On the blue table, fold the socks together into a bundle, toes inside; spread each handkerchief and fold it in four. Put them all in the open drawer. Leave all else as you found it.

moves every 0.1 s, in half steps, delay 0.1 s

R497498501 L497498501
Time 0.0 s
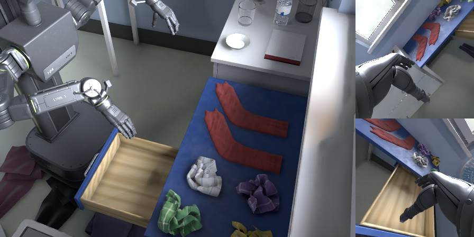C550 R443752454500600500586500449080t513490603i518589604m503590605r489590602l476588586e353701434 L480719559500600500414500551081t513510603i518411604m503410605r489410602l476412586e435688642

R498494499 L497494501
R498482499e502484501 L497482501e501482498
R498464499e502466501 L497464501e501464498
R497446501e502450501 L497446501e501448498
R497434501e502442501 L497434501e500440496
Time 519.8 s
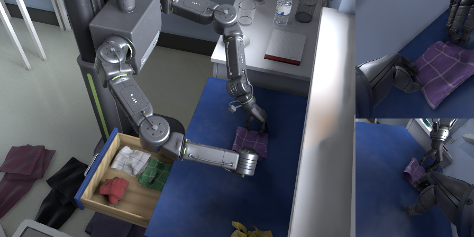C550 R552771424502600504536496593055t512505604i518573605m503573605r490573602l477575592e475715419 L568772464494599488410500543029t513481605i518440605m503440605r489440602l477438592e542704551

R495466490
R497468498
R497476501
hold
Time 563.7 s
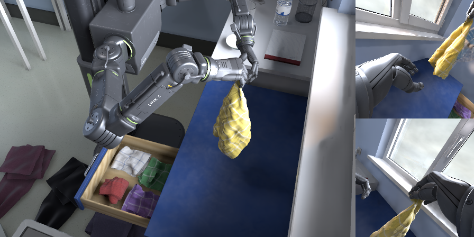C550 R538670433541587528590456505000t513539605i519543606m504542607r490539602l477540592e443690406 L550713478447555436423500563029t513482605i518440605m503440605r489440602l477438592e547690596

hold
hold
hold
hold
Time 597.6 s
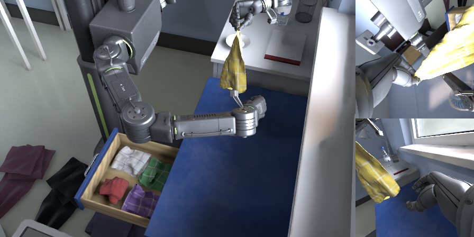C550 R553714450473564572594500535033t513517604i517562605m503562605r490563602l477565591e469691412 L544667484468509406594491467000t511466605i515460605m503461605r489462602l477460592e545671582

R524498545487470494500e566486541
R517502545487470494500
R511504547490468494500
R507508546490468494500
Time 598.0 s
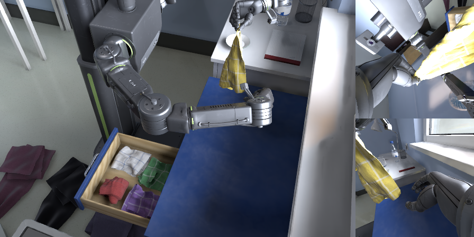C550 R557715456463570561586501551033t513517604i517562605m503562605r490563602l477565591e480689419 L544667485468509406594491467000t511466605i515460605m503461605r489462602l477460592e545671582

R502508539493474493500
R498506529494480494500e529490522
hold
R496500510498494499500
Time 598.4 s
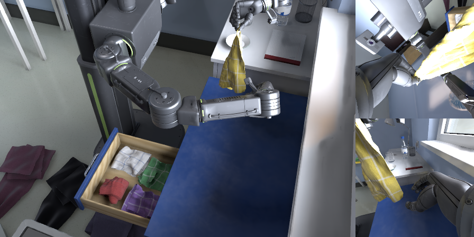C550 R558716462457574552577500563033t513517604i517562605m503562605r490563602l477565591e486689423 L544667485468509406594491467000t511466605i515460605m503461605r489462602l477460592e545671582

hold
hold
R499498502
hold
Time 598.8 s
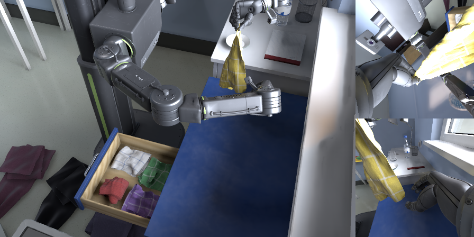C550 R558716463456574550576501566033t513517604i517562605m503562605r490563602l477565591e487688424 L544667485468509406594491467000t511466605i515460605m503461605r489462602l477460592e545671582

hold
R494502506
R490508513
R484514518
R478516524501500498500
R471514524
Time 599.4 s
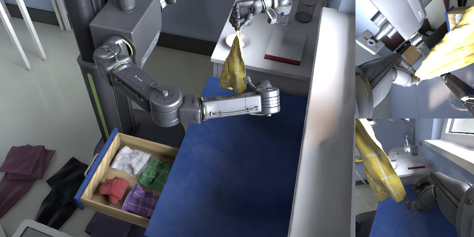C550 R557718464456575550576501566033t513517604i517562605m503562605r490563602l477565591e486688423 L544667485468509406594491467000t511466605i515460605m503461605r489462602l477460592e545671582

R469512523
R471508520
R478504517
R487500510
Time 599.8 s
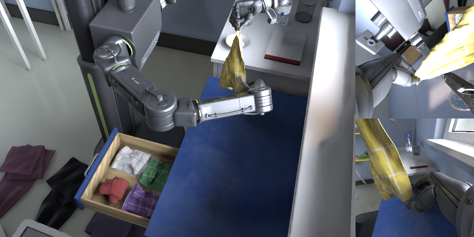C550 R553720468457575550576500566033t513517604i517562605m503562605r490563602l477565591e482689420 L544667485468509406594491467000t511466605i515460605m503461605r489462602l477460592e545671582

hold
R496498502
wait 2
Rt500505500i500495500m500495500r500496500l500494500
hold
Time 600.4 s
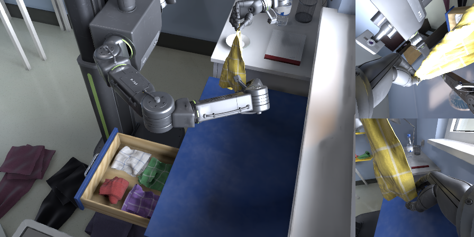C550 R551720469456575550576500566033t513517604i517562605m503562605r490563602l477565591e480689419 L544667485468509406594491467000t511466605i515460605m503461605r489462602l477460592e545671582

Rt500505500m500495500r500496500l500494500
Rt500504500i500495500m500495500r500496500l500494500
Rt500504500i500495500m500495500r500496500
Rm500495500r500496500l501495500
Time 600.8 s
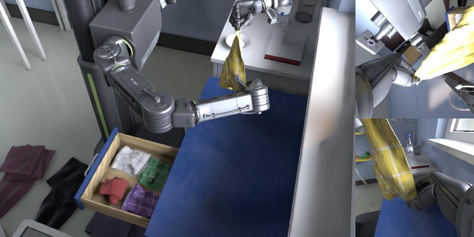C550 R551720469456575550576500566022t513522604i517557605m503557605r490559602l476558592e480689419 L544667485468509406594491467000t511466605i515460605m503461605r489462602l477460592e545671582

Rt500504500i500495500m500495500r500496500l501495500
Rt499504500i500495500m500495500r500496500l500495500
Rt499504500i500495500m500495500r500496500l500495500
Rt500504500i500495500m500495500r500496500l500495500
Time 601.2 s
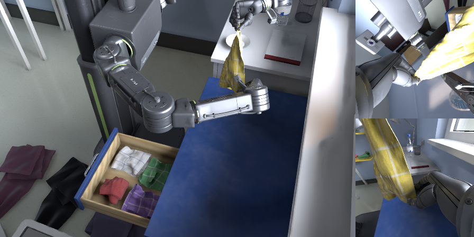C550 R551720469456575550576500566012t513526604i517551605m503550605r490554602l477552592e480689419 L544667485468509406594491467000t511466605i515460605m503461605r489462602l477460592e545671582

Rt500504500i500495500m500495500r500496500l500495500
Rt500505500i500495500m500495500r500496500l500495500
Rt500505500i500494500m500495500r500496500l500495500
Rt500505500i500494499m500495500r500496500l500495500
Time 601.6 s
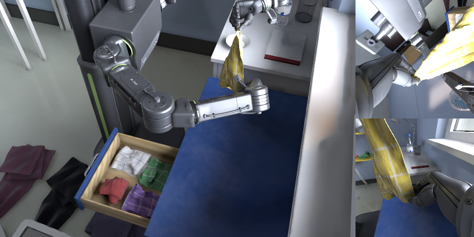C550 R551720469456575550576500566001t513531605i517545606m503545605r490549602l477546592e480689419 L544667485468509406594491467000t511466605i515460605m503461605r489462602l477460592e545671582

Rt500505500i500494499m500495500r500496500l500495500
Rt500507499r500495500
Rt500508499r500495500
Rt501512496i499494498m500496498r500494500
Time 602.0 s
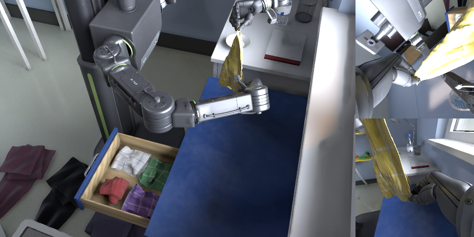C550 R551720469456575550576500566000t512532606i518543606m503541606r490544602l476540592e480689419 L544667485468509406594491467000t511466605i515460605m503461605r489462602l477460592e545671582

Rt502520492i499490496m501494496
Rt503526488i498486494m501492495
hold
Ri497486494m501492496
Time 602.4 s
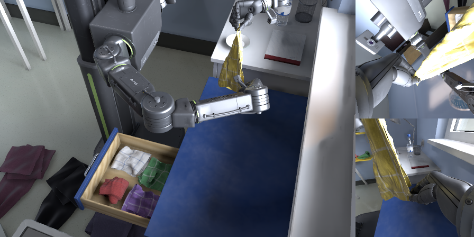C550 R551720469456575550576500566000t512535605i519542606m503540606r490539602l476539592e480689419 L544667485468509406594491467000t511466605i515460605m503461605r489462602l477460592e545671582

Rt503522490
hold
hold
hold
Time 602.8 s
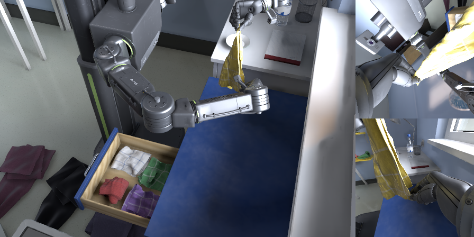C550 R551720469456575550576500566000t511538604i518542606m502539606r490538602l476539592e480689419 L544667485468509406594491467000t511466605i515460605m503461605r489462602l477460592e545671582

hold
hold
hold
hold
hold
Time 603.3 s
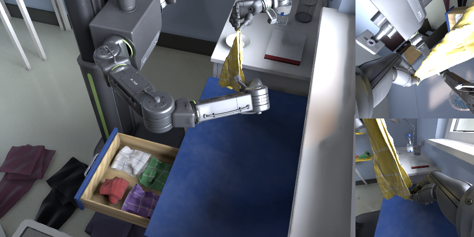C550 R551720469456575550576500566000t511538604i518542606m502539606r490538602l476539592e480689419 L544667485468509406594491467000t511466605i515460605m503461605r489462602l477460592e545671582

hold
R493496493497506498500 L497502505500498500500
R486494484493510493500 L496508510500496500500
R479490473484516488500 L494514513499492502500
R473486464480520483500e442474469 L493518515497490501500
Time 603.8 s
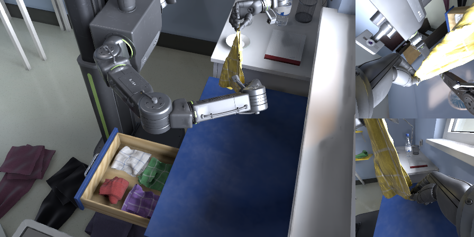C550 R550720467460576550578500563000t511538604i518542606m502539606r490538602l476539592e479689418 L544668485469509405595491469000t511466605i515460605m503461605r489462602l477460592e545672583

R471482459476524483500 L494522517497488501500
R471478459474524482500 L496524518498488499500
R473478460471524482500 L495524516500490500500
R474476463469522481500 L496524514499490502500
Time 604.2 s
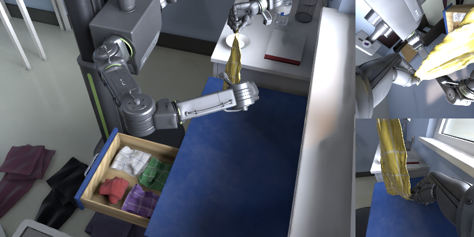C550 R546718461474586543585500552000t511538604i518543606m502539606r490538602l476539592e468684413 L543671487476508403596491475000t511466605i515459605m503460605r489462602l477460592e545673589

R475474464467520485500 L496526514497490501500
R477472465466518486500 L496526514497490501500
R479470466465516488500 L497526512498490499500
R478470468465516488500 L495528511498490499500
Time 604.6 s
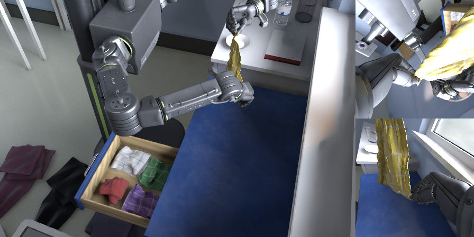C550 R543714454486595529591501542000t511538604i518543606m502539606r490538602l476539592e458680410 L543675489481506402598491481000t511466605i515459605m503460605r489462602l477460592e545676594

R478468468464516490500e469470500 L496528510497490501500
R479466469462516489500e471470501 L494528510497490501500
R481462470462516489500e473470502 L496528510497492501500
R482462472463516487500 L496528510497492501500
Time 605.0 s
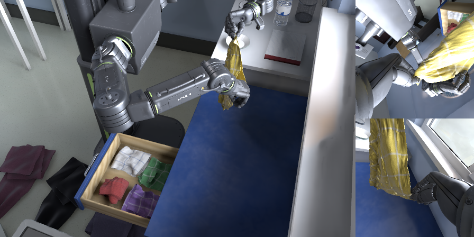C550 R540709448494599510594502533000t511538604i518543606m502539606r490538602l476539592e452676409 L543680491487505401599491487000t511466605i515459605m503460605r489462602l477460592e545678599

R482462475464516490500 L498530508497492501500
R485462479464516490500 L496530507498492499500
R488460485462514489500 L497530505498492499500
R492458490463514487500 L497528505498494499500
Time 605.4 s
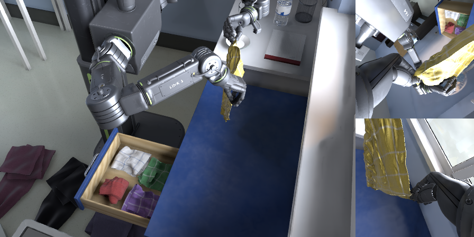C550 R538703442501599490597502524000t511539604i519543606m502538605r490538602l476539592e448672410 L542685492491504400599491491000t511466605i515459605m503460605r489462602l477460592e545681602

R495456497462514489500 L496528502500494500500
R497456501462514489500 L497528501500494500500
R498454503461512490500e516452524 L497530498500494500500
R500452504462512493500e513438532 L496530495500494500500e502510501
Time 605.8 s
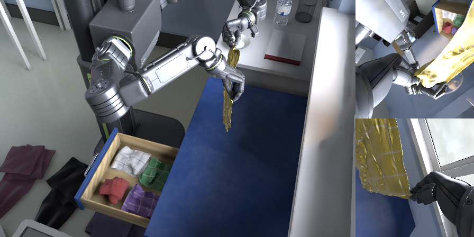C550 R537696441505595469599500516000t511539604i519543606m502538605r490538602l476539592e448667411 L542690492495503400599491495000t511466605i515459605m503460605r489462602l477460592e545684604

R502450504461512495500e514428539 L494530494e502508497
R502450504460512496500e513424543 L494528491500496500500
R504448505460510496500e515424549 L493526489500496500500
R505450503461510499500e514426553 L494526487500496500500
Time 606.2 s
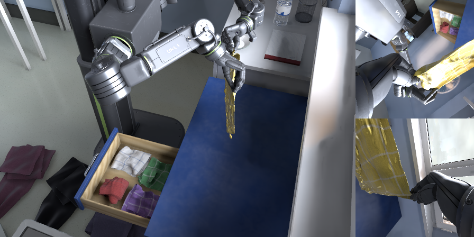C550 R538688441505586448600500510000t511539604i519543606m502538605r490538602l476539592e450657417 L542695490498503400600491497000t511466605i515459605m503460605r489462602l477460592e545686604

R505452503461510499500e513426559 L493526484500496500500
R506454501461510499500e511430563 L493524484500496500500
R506454501459510498500e514438561 L493524484500494500500
R506458501462512498500e515444563 L493522481
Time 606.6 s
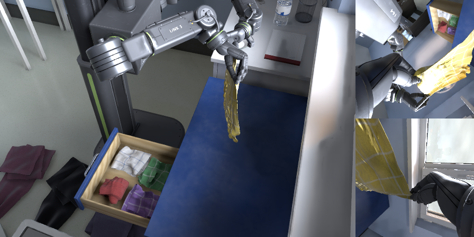C550 R539680440502572431600501504000t511539604i519543606m502538605r490538602l476539592e452645426 L541699487500503400600492500000t511466605i515459605m503460605r489462602l477460592e546688602

R505462503461512499500e516446566 L493518477500496500500
R506464501461512499500e520452566 L495516474500496500500
R508466502460510501500e521456565 L495516471500494500500
R508468502462510500500e522460567 L496516469
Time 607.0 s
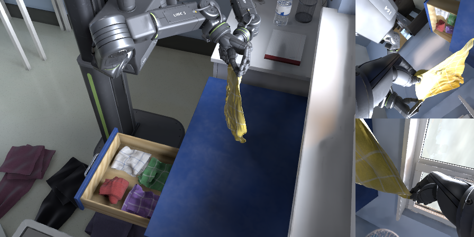C550 R540673440497555416600501497000t511539604i519543606m502538605r490538602l476539592e454636436 L541703483502503400600492502000t511466605i515459605m503460605r489462602l477460592e546690600

R508476502467508501500e519468561 L496512472501496498500
R506482501474506500500e516476550 L496508479
Re512486531 L496504488
R500494500493502500500 L497500493500498500500
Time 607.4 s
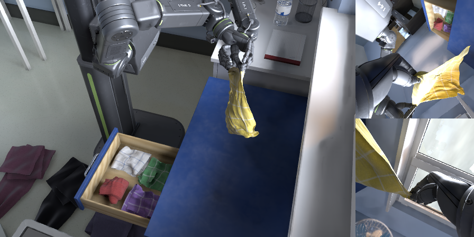C550 R542669440493539408600500493000t511539604i519543606m502538606r490538602l476539592e457630446 L540705479504504400600491504000t511466605i515459605m503460605r489462602l477460592e547691595

hold
hold
R497498501 L499500502
hold
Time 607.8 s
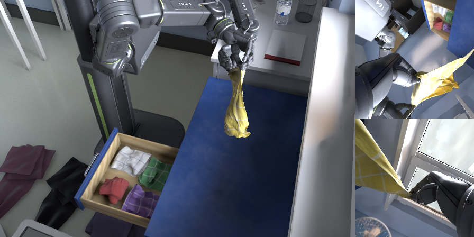C550 R542669440493537408600500492000t511539604i519543606m502538606r490538602l476539592e458629448 L540705478505503400600491504000t511466605i515459605m503460605r489462602l477460592e547691595

hold
hold
hold
hold
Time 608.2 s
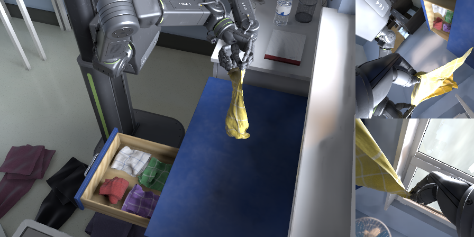C550 R542669440493537408600500492000t511539604i519543606m502538606r490538602l476539592e458629448 L540705478505503400600491504000t511466605i515459605m503460605r489462602l477460592e547691595

hold
hold
hold
hold
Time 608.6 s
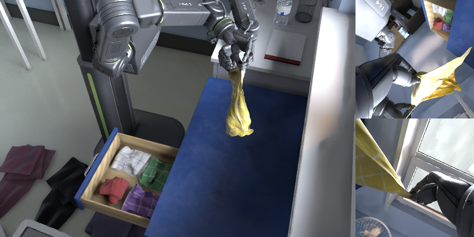C550 R542669440493537408600500492000t511539604i519543606m502538606r490538602l476539592e458629448 L540705478505503400600491504000t511466605i515459605m503460605r489462602l477460592e547691595

hold
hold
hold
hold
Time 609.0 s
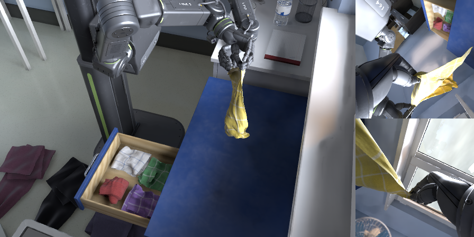C550 R542669440493537408600500492000t511539604i519543606m502538606r490538602l476539592e458629448 L540705478505503400600491504000t511466605i515459605m503460605r489462602l477460592e547691595

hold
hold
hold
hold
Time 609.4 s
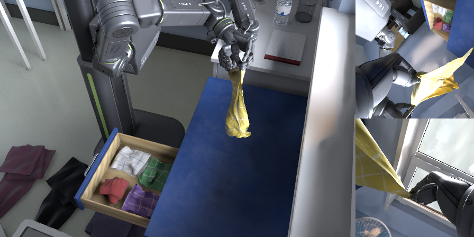C550 R542669440493537408600500492000t511539604i519543606m502538606r490538602l476539592e458629448 L540705478505503400600491504000t511466605i515459605m503460605r489462602l477460592e547691595

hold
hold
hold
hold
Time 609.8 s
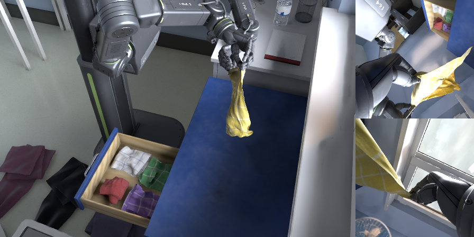C550 R542669440493537408600500492000t511539604i519543606m502538606r490538602l476539592e458629448 L540705478505503400600491504000t511466605i515459605m503460605r489462602l477460592e547691595

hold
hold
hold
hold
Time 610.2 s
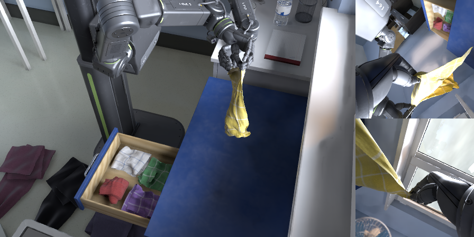C550 R542669440493537408600500492000t511539604i519543606m502538606r490538602l476539592e458629448 L540705478505503400600491504000t511466605i515459605m503460605r489462602l477460592e547691595

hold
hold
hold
L496504495
L497508486503498499500
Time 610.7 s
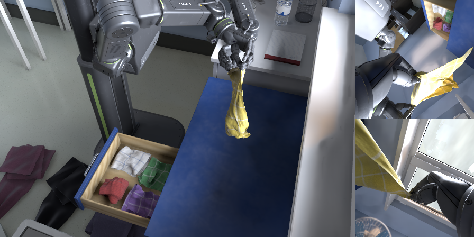C550 R542669440493537408600500492000t511539604i519543606m502538606r490538602l476539592e458629448 L540705478505503400600491504000t511466605i515459605m503460605r489462602l477460592e547691595

L496516476506496501500
L498520468509494501500
L496522465509494501500
L497524463509494501500
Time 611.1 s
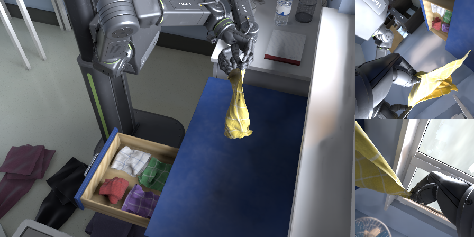C550 R542669440493537408600500492000t511539604i519543606m502538606r490538602l476539592e458629448 L540707475506506400599492506000t511466605i515459605m503460605r489462602l477460592e548691592

L497524463509494501500
L497524463509494501500
L497520467507496500500
L496514476506496499500
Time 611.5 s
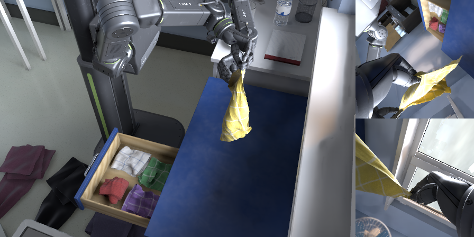C550 R542669440493537408600500492000t511539604i519543606m502538606r490538602l476539592e458629448 L540711469509511401599492508000t511466605i515459605m503460605r489462602l477460592e548691586

L497508486
hold
hold
L499500502
